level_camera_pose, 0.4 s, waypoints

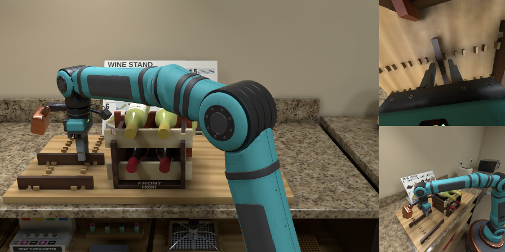R -318 500 1073, 0 100 0, 0 0 -100, 32. Camera 1450, 0 36 93, 100 0 0
R421625518500600500500500400032

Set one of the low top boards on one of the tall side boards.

R421627518500600500500500400004
